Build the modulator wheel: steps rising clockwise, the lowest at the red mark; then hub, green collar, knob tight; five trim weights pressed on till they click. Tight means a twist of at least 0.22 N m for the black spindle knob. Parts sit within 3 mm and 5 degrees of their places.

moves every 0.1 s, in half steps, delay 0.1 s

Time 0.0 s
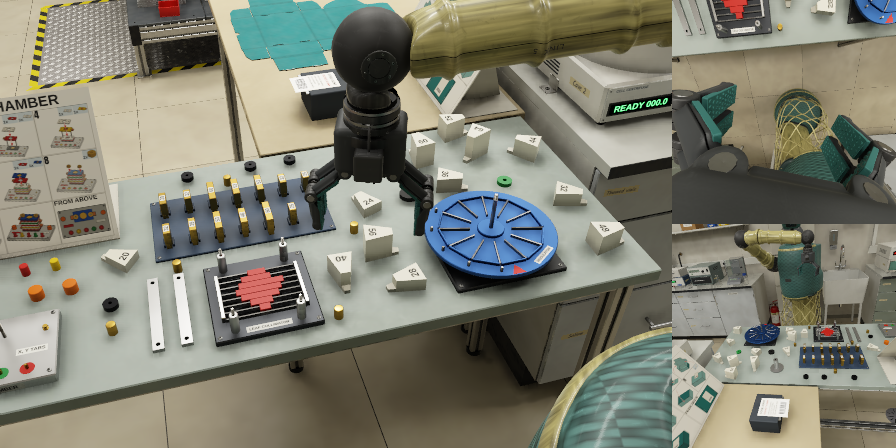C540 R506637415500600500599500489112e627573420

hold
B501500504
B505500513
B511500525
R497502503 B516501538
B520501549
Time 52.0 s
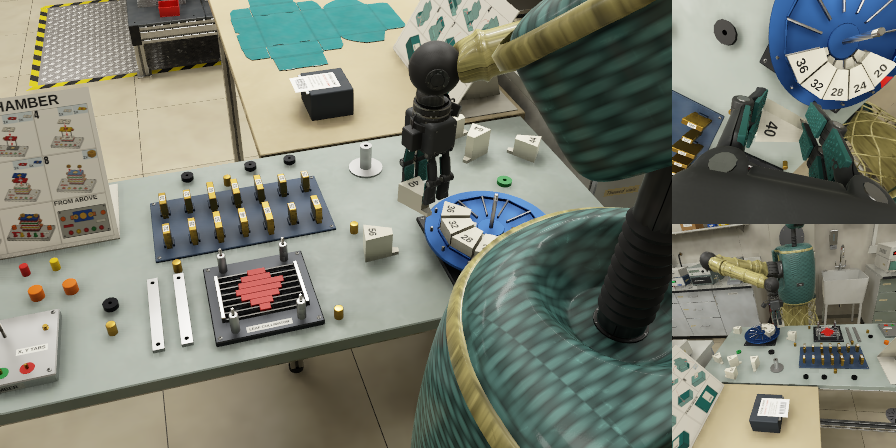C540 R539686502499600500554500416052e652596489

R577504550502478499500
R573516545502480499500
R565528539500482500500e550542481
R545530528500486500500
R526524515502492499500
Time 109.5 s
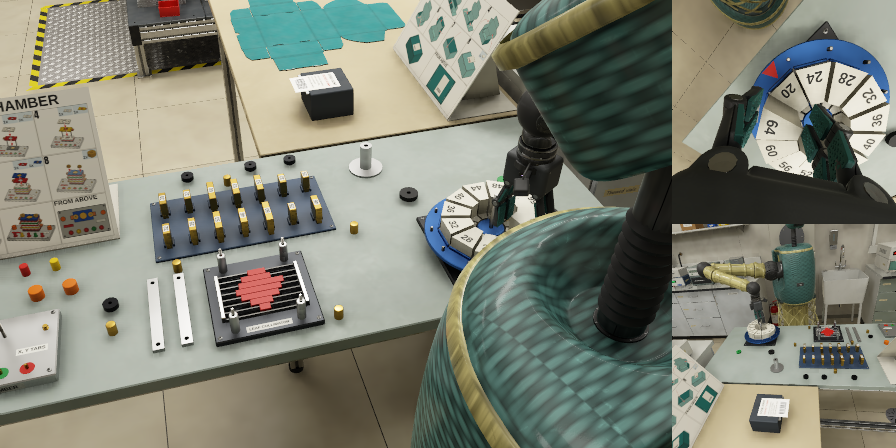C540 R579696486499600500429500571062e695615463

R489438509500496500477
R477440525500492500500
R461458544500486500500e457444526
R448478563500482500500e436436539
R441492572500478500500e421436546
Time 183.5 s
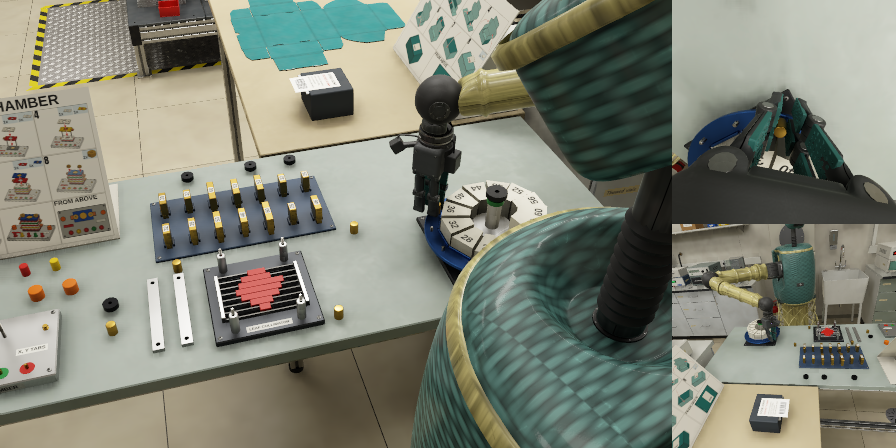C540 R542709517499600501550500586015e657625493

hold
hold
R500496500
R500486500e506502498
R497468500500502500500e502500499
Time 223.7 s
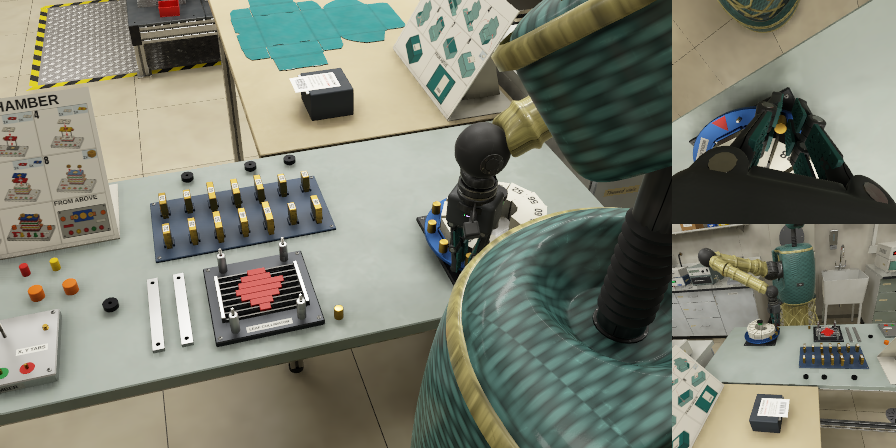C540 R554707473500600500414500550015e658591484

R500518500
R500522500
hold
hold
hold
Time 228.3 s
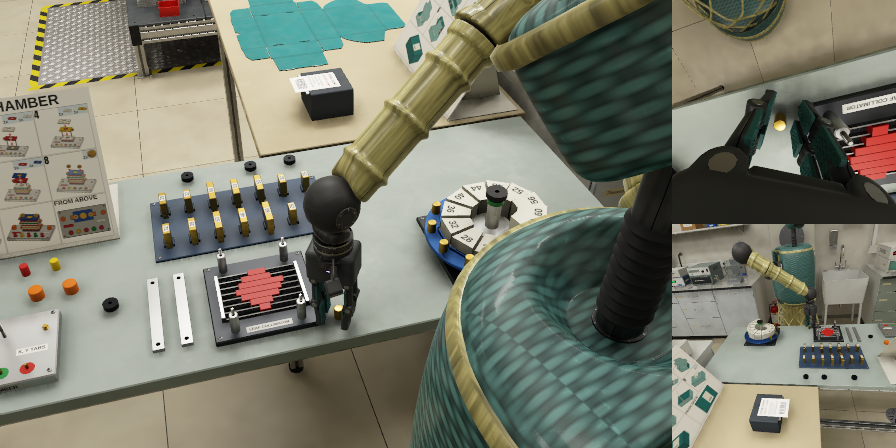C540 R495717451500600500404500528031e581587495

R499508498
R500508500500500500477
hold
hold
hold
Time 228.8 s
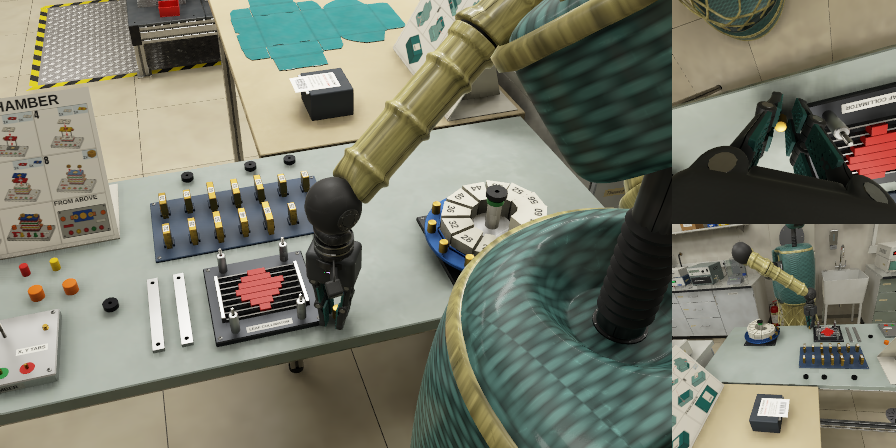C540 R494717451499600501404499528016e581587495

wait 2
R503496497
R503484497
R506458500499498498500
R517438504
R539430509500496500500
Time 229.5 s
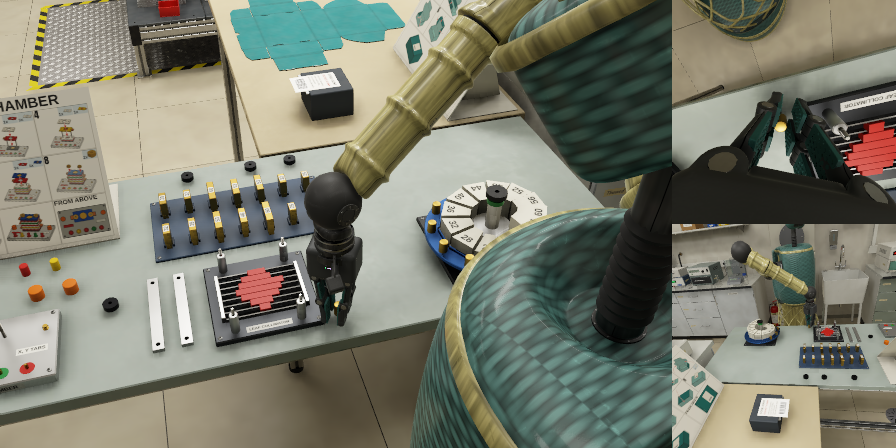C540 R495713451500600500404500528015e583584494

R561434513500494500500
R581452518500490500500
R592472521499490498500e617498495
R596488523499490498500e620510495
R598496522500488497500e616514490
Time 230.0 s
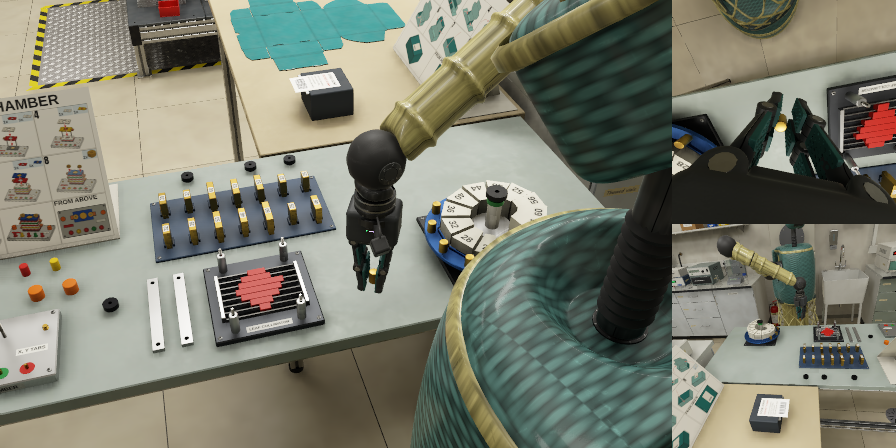C540 R513698455499600500402499521015e610578492

R599500520500488497500
R596500520502490499500
R598500522502490499500
R596500523500490497500
R596500520499488498500e629548460
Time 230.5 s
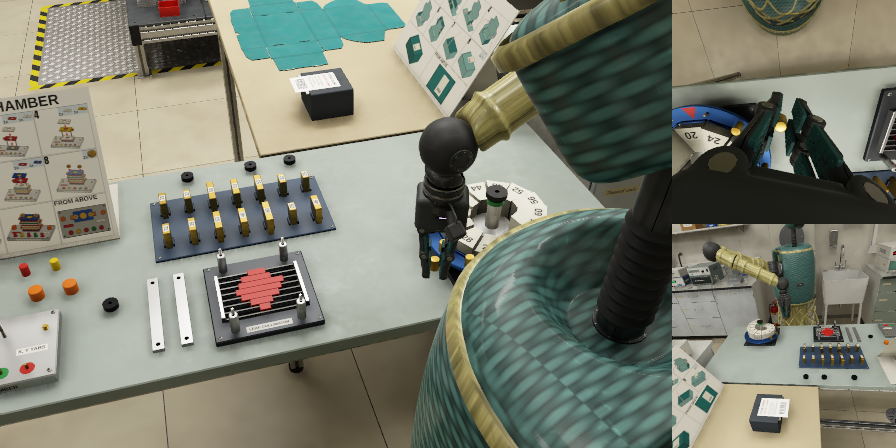C540 R540697462499600500401499511015e644583487

R596500520500488500500e630562452
R589500521502490499500e622560448
R579502519500492497500e602562450
R556502513500494497500
R535504507500496497500
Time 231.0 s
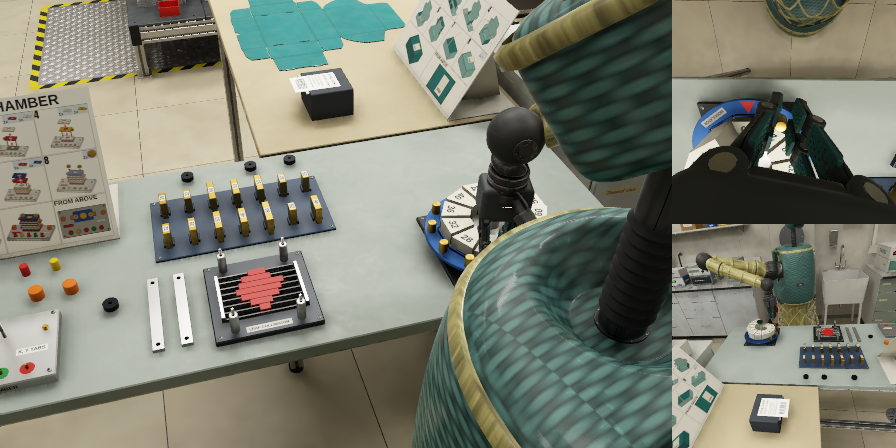C540 R565697468499600499400499501015e679600473

R515512503
R504524502
R498524501502500499500
R500518500
R500510500
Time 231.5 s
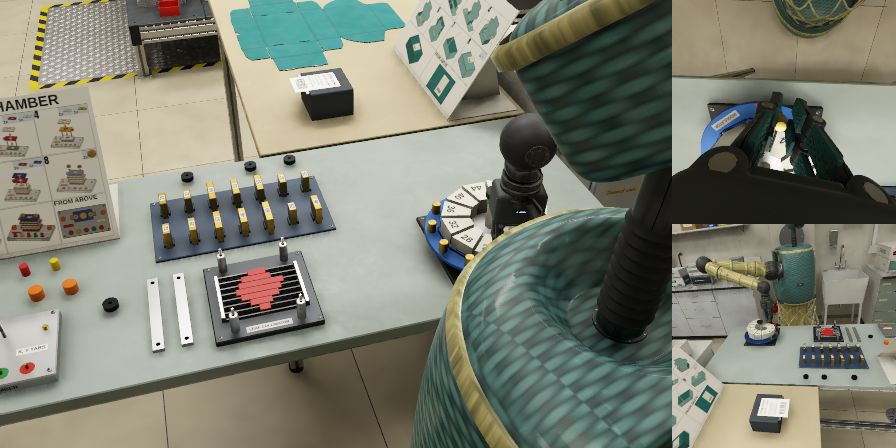C540 R570702469500600500400500500015e683605471

R499506498
R499502498
hold
hold
hold
hold
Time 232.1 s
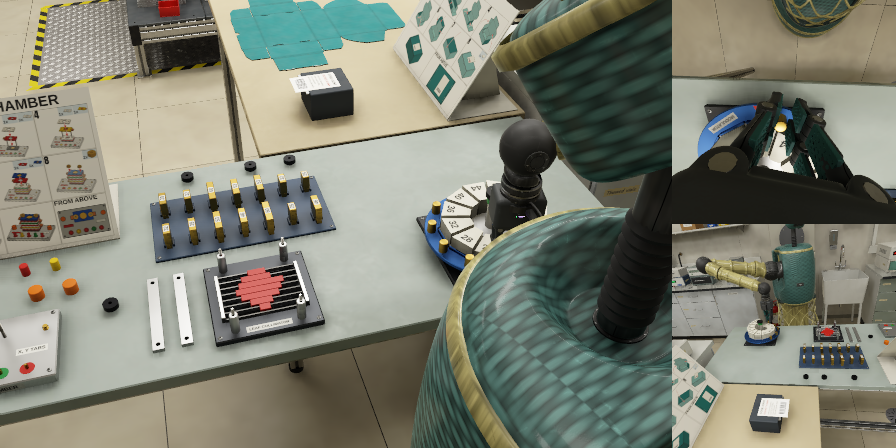C540 R570703469500600500400500500015e683605472

R500500500
R500502500
R500506500
R500510500
R500510500
R499508498
R499504498
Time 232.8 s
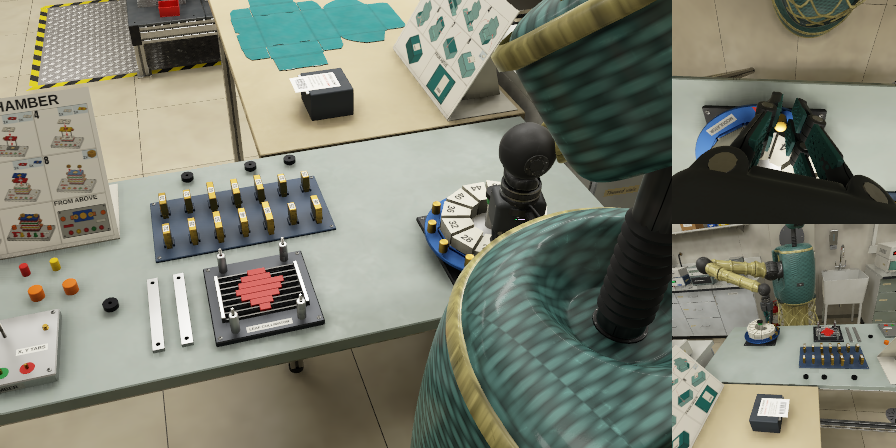C540 R570706469500600500400500500015e683605472

hold
hold
R500508500
R500516500
R499516498
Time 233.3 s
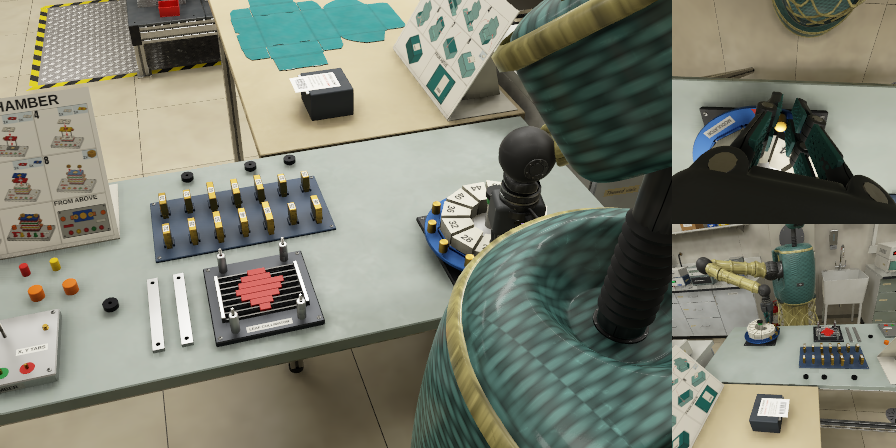C540 R570707469500600500400500500016e682606473

R499518498
R500518500
hold
hold
hold
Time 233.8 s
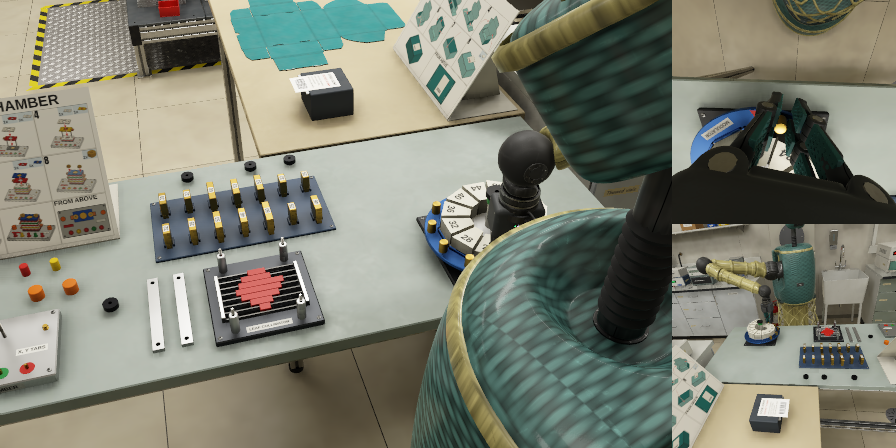C540 R570708469500600501400500500016e682606473

R500502500
R500494500
R500492500
hold
hold
R499492498502500499515
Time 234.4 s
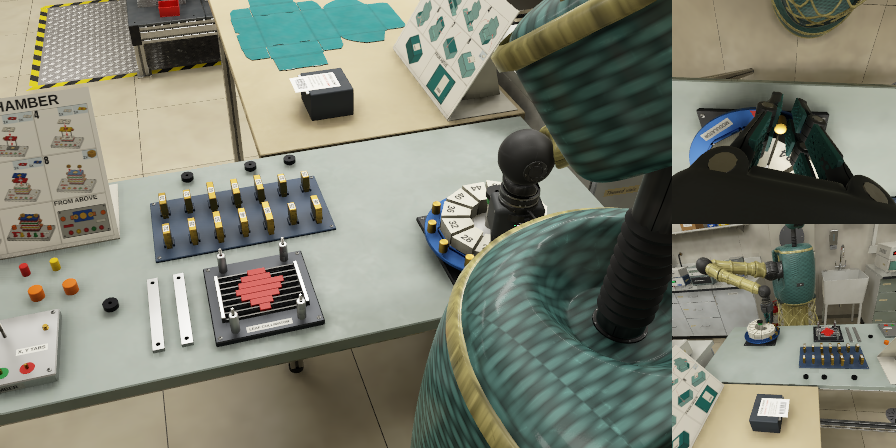C540 R570708469500600499400500499015e682606473

hold
hold
hold
R500496500
R500488500
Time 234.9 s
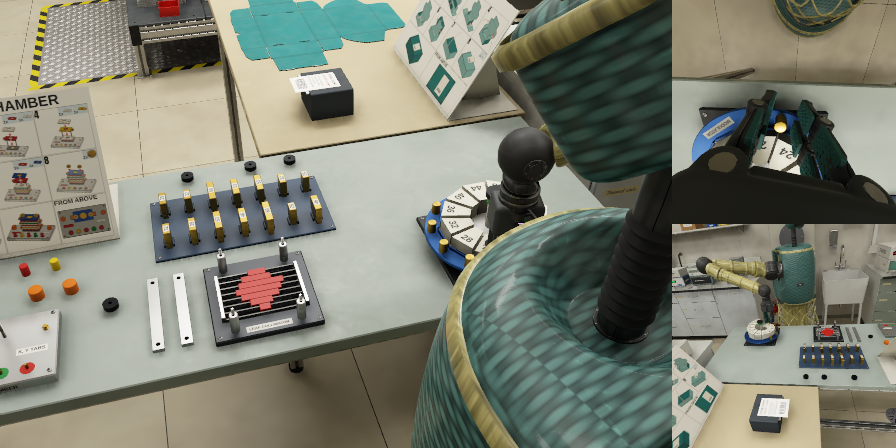C540 R570707469500600500400500500031e682605473

R499472498
R499456498
R494440500
R487430498
R471426493500500500539e482462500
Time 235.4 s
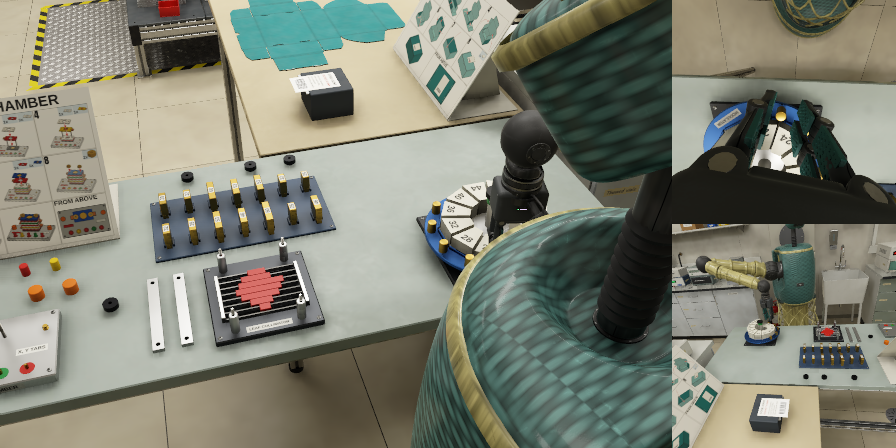C540 R570698469500600500400500500031e684603470

R453426488
R440428485
R436432484
R442434484
R456438488
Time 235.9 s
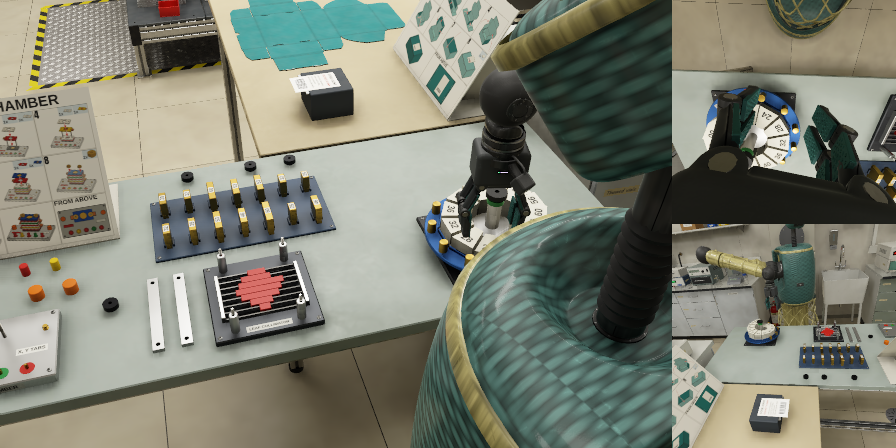C540 R557678465500600500400500500069e673586472

R472452492
R487468498
R497484500
R500494500
hold
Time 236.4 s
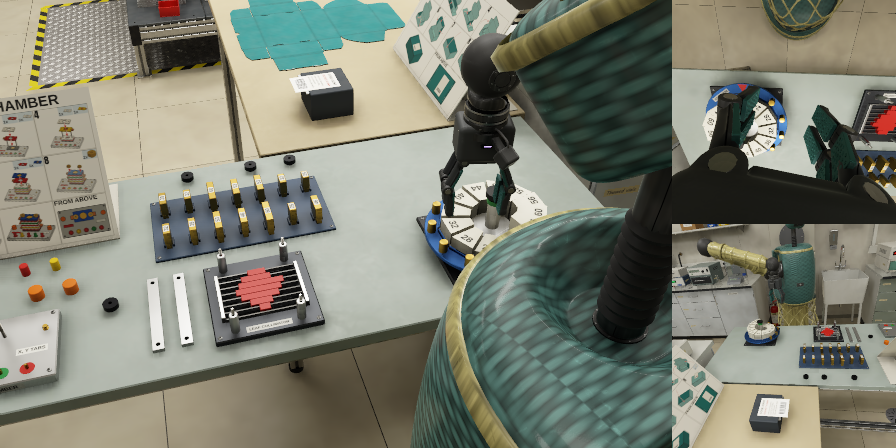C540 R551666464500600500400500500070e667578471

hold
hold
hold
hold
hold
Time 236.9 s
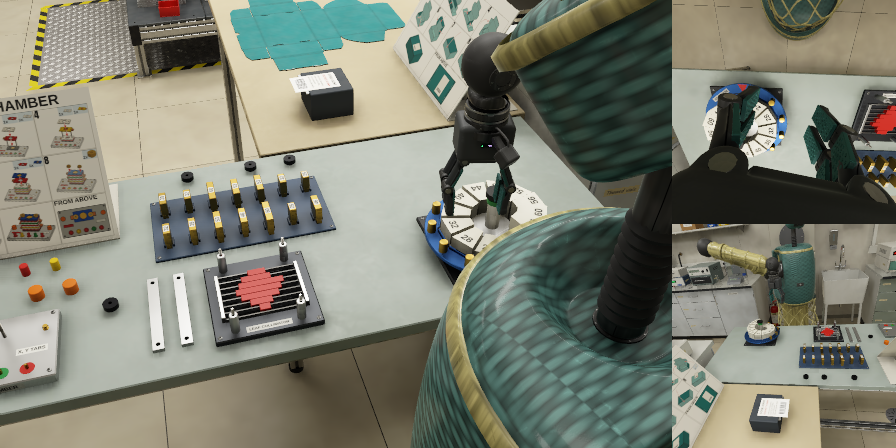C540 R551666464500600500400500499069e667578471

hold
hold
hold
hold
hold
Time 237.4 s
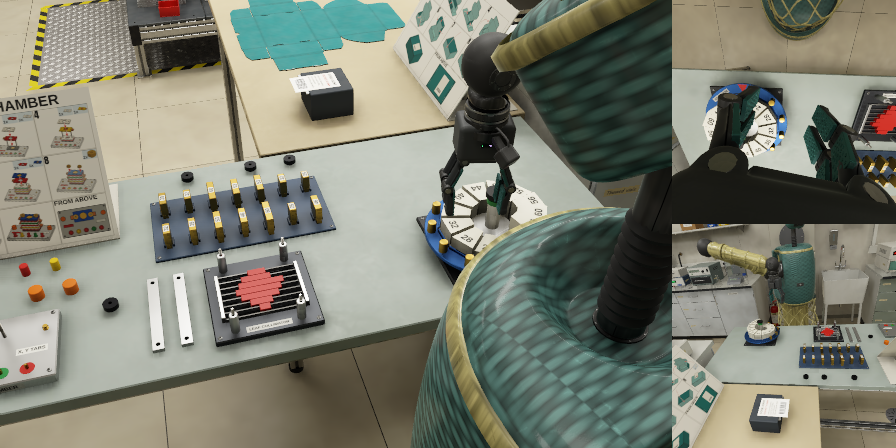C540 R551666464500600500400500499069e667578471

done
